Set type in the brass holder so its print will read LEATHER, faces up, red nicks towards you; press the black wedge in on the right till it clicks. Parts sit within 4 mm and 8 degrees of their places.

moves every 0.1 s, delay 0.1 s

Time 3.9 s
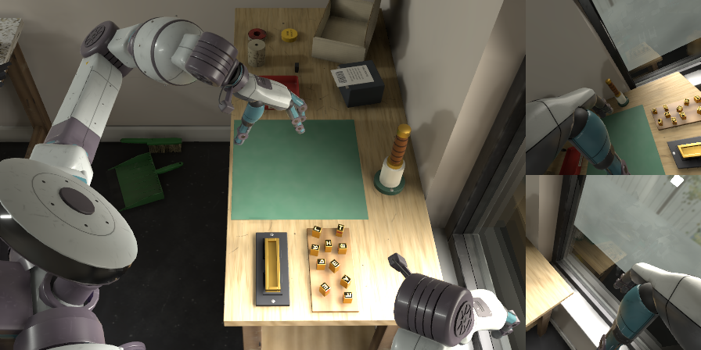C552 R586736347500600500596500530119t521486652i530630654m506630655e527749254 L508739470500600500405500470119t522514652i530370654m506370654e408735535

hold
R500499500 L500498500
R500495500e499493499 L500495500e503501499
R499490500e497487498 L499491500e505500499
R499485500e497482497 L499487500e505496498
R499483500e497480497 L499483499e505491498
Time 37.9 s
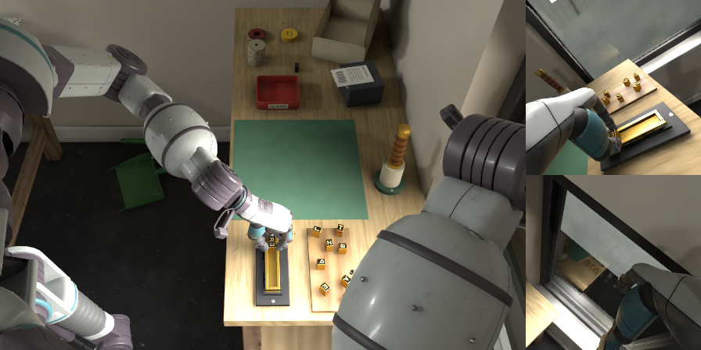C552 R587664349500600500598500518119t521486652i530630654m506630655e498663265 L509799432502600500400502492004t523459653i524424655m509444578e413744524

Li500499500
hold
Lt500500499
Lt500501500i500499500
Lt500504500i499496500
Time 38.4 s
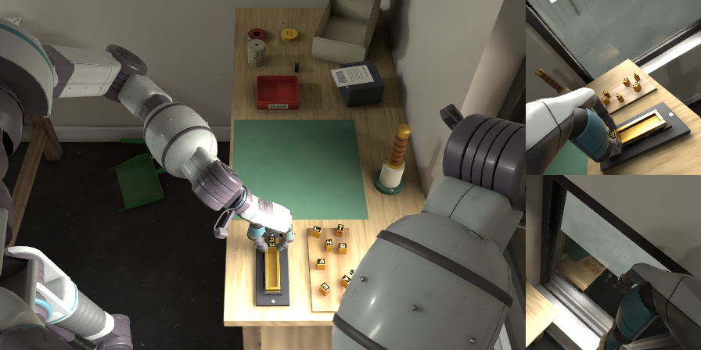C552 R588664349500600500598500518119t521486652i530630654m506630655e498663265 L509799432502600500400502492008t522461653i524422655m509444578e413744524

Lt500504500i499495499
Li500497500m500501503
Lt500502500i500499500m500501507
Lm500499508
Li499500500m500500508
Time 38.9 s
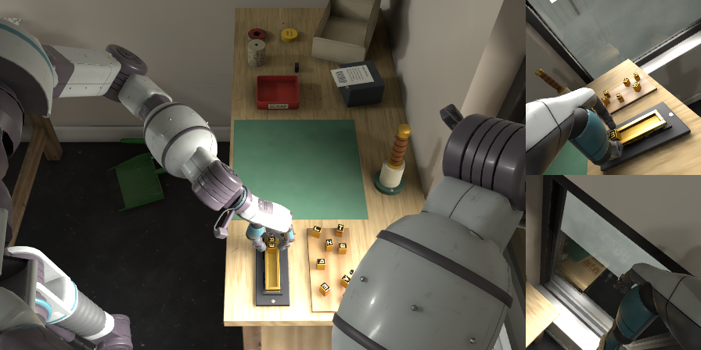C552 R588664349500600500598500518119t521486652i530630654m506630655e498663265 L509799432502600500400502492014t522466653i524418655m509445585e413744524

L500498500t499501500m500501507
L500495500
L501490500i500499500m500500503
L502484501
L505483501500504500500
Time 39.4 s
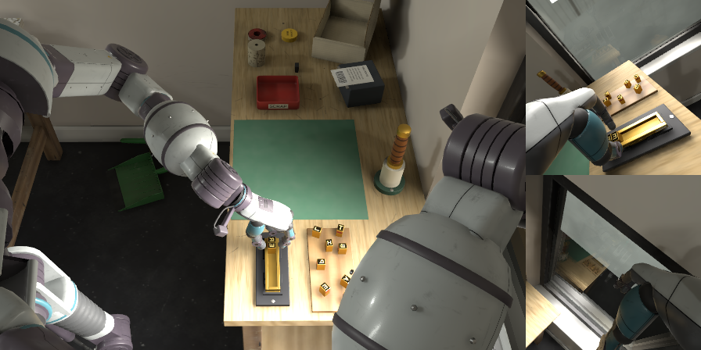C552 R588664349500600500598500518119t521486652i530630654m506630655e498663265 L510795432502600500400502492014t521466653i523417655m509446592e414743524

L509486501500511500500
L513491502500517500500e510479514
L517494503500521500500e511475515
L519496503500523501500
L520497503499524501500
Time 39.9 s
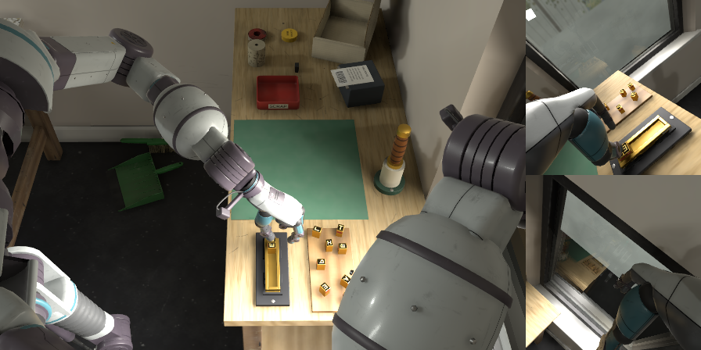C552 R588664349500600500598500518119t521486652i530630654m506630655e498663265 L517790433501600501403501523015t521466653i523417655m509446592e419733530

L520499502499524501500
L520500503499523500500
L520499503499523500500
L519500503499524500500
L520499503499524500500
